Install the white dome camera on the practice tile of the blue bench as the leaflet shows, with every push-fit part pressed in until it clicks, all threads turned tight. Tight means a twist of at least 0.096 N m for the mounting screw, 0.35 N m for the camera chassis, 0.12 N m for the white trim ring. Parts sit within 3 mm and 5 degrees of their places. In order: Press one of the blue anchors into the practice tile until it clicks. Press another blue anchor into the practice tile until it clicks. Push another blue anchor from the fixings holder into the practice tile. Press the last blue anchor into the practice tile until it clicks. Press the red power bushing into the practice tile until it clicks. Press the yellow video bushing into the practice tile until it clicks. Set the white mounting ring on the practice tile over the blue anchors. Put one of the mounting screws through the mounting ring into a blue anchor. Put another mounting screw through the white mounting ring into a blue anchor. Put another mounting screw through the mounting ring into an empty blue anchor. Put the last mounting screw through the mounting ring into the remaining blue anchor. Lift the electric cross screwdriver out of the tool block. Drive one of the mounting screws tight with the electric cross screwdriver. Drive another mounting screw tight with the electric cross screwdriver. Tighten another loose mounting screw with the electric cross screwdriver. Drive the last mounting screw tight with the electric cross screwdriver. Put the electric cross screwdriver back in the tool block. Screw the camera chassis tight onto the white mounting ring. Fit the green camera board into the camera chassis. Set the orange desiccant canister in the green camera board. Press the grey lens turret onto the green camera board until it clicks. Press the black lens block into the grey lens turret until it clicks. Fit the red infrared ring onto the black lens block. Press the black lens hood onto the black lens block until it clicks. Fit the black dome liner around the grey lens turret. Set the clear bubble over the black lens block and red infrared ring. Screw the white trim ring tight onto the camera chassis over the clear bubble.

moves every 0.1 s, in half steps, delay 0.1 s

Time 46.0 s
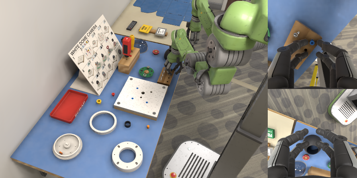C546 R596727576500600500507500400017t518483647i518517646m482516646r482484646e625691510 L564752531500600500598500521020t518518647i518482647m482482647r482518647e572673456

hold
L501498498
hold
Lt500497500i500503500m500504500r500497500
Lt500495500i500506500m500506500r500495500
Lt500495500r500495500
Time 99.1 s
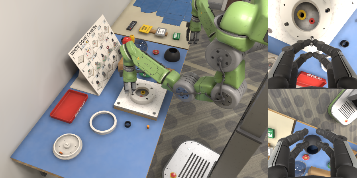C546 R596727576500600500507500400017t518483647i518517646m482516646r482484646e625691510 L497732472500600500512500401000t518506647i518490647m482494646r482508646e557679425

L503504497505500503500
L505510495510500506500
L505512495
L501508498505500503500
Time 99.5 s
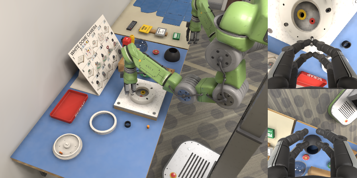C546 R596727576500600500507500400017t518483647i518517646m482516646r482484646e625691510 L497734472498600504512504401000t518506647i518490647m482494646r482508646e560681423

hold
L501502498
hold
hold
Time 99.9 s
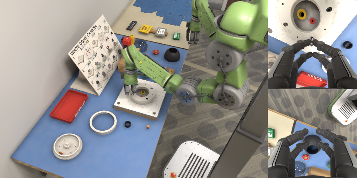C546 R596727576500600500507500400017t518483647i518517646m482516646r482484646e625691510 L497735472497600505512505401000t518506647i518490647m482494646r482508646e560681423

L502500500
L502502500
L502506500
L500510500
L500514498
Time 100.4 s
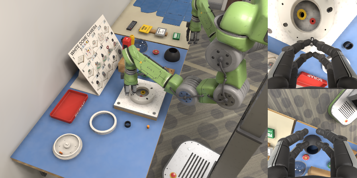C546 R596727576500600500507500400017t518483647i518517646m482516646r482484646e625691510 L497736472497600505512505401000t518506647i518490647m482494646r482508646e560682423

L501516498
L501514498
L501510498
L501506498
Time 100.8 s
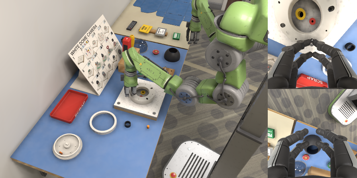C546 R596727576500600500507500400017t518483647i518517646m482516646r482484646e625691510 L497739472497600505512505401000t518506647i518490647m482494646r482508646e560683423

hold
hold
hold
R488500484500498500500t500499499i500501500m500502500r500498500 Lt500499500i500503500m500501500r500499500
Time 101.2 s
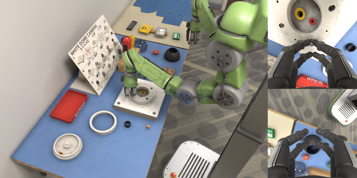C546 R596727576500600500507500400017t518483647i518517646m482516646r482484646e625691510 L497740472497600505512505401000t518506647i518490647m482494646r482508646e560683423

R472502468500496500500e500498484 L502500500t500501500i500501500m500501500r500499500
R458504452500494500500 Li500499500m500499500r500501500
R448504442500492500500t500499500i500501500 L500498498t500502500i500498500m500498500r500502500
R439506430500490500500 Lt500502500i500497500m500497500r500503500
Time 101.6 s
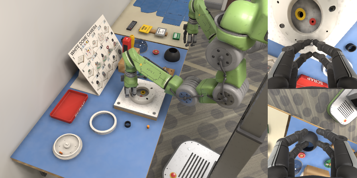C546 R588728568500600500511500401019t518482646i518518646m482518646r482482646e625691506 L497740472497600505512505401003t518508647i518489648m482493646r482509646e560682423

R431506426500490500500 L500494498t500503500i500497500m500497500r500503500
R430506422500490500500 L501478496t500509499i500492499m500491500r500509500
R429506424500490502500 L497462495i500494499m500491500
R428508422499490502500 L484456483500496500500i500496499r500506500
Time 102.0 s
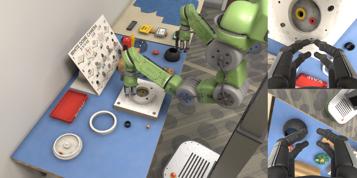C546 R573730552501600501518500402020t518482646i518518646m482518646r482482646e624693501 L496735472497600505512505401016t518515647i518483647m482487646r482516646e560681423

R428506422499488502500 L468458466498492499500
R428506422498488500500 L451468450498482499500m500498500
R429508424500488500500 L440480438498474499500
R429512424500488502500 L438490426498470499500
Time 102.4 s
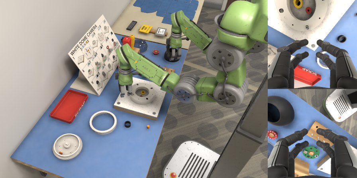C546 R558732536501600501527500404020t518482646i518518646m482518646r482482646e620694499 L487729463498600504524504403019t518518646i518482646m482482646r482518646e555678423

R431516426499486502500 L442492417498472499500
R440524436e481506498 L454494410498472499500e476502483
R453530447499496502500 L466494405498472499500
R472536468 L475496403498472499500
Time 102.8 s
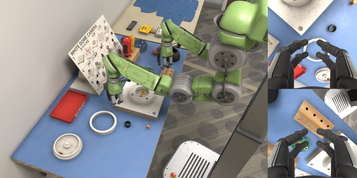C546 R545737523501600501533500406020t518482646i518518646m482518646r482482646e614696498 L477728445499600502543503410019t518518646i518482646m482482646r482518646e550677419

R488534484 L482494404496474499500
R497524497 L488496412496476499500
L493496426498480499500
R502500501 L496496439498484500500
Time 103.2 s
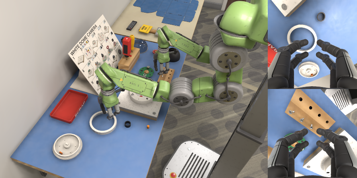C546 R543742521500600500533500406020t518482646i518518646m482518646r482482646e614697497 L473728426500600501558501419019t518518646i518482646m482482646r482518646e549676414

L497496453498488500500
L500498475
L502498491
hold
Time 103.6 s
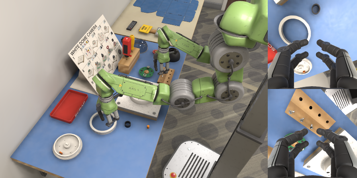C546 R543742521500600500533500406020t518482646i518518646m482518646r482482646e614697497 L473727420500600500562500422019t518518646i518482646m482482646r482518646e549676413

hold
hold
hold
R504498501 L504498501
R506500501 L505498503
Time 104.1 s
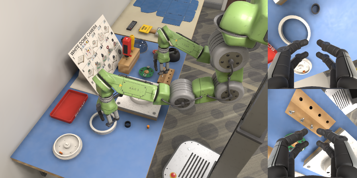C546 R543742521500600500533500406020t518482646i518518646m482518646r482482646e614697497 L473727420500600500562500422019t518518646i518482646m482482646r482518646e549676413

hold
R504500501
R502498501
hold
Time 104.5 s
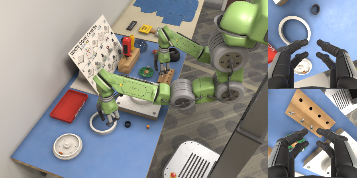C546 R543742521500600500533500406020t518482646i518518646m482518646r482482646e615697497 L473727420500600500562500422019t518518646i518482646m482482646r482518646e549676413

R502504501
R500516502
R500526502500500498500
R500530502
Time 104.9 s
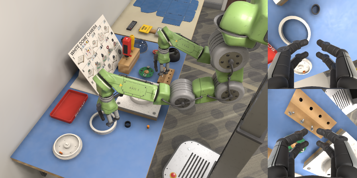C546 R543745521501600500533500406020t518482646i518518646m482518646r482482646e615698497 L473727420500600500562500422019t518518646i518482646m482482646r482518646e549676413

R502528501
R502522501
R504516499
hold
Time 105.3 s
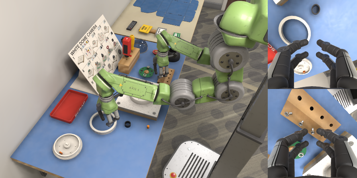C546 R543750522501600500533500406020t518482646i518518646m482518646r482482646e615698497 L473727420500600500562500422019t518518646i518482646m482482646r482518646e549676413

hold
hold
Rt500504500i500495500m500496500r500504500
hold
Rt500504500m500496500r500504500
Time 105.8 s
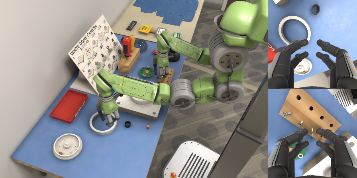C546 R543750521501600500533500406015t518485646i518515647m482516646r482484646e615699497 L473727420500600500562500422019t518518646i518482646m482482646r482518646e549676413

Rt500504500i500495500m500496500r500504500
Rt500504500i500495500m500496500r500504500
Rt500504500i500495500m500496500r500504500
Rt500504500i500495500m500496500r500505500
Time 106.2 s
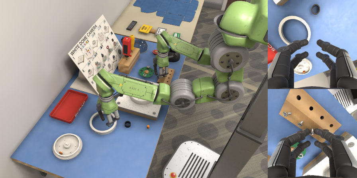C546 R543750521501600500533500406005t518489646i518510647m482511646r482488646e615699497 L473727420500600500562500422019t518518646i518482646m482482646r482518646e549676413

Rt500504500i500495500m500496500r500505500
Rt500502500i500498500m500496500r500505500
Rt500499500i500500499m500496500r500505500
Rt500501500i500497499m500499500r500501500
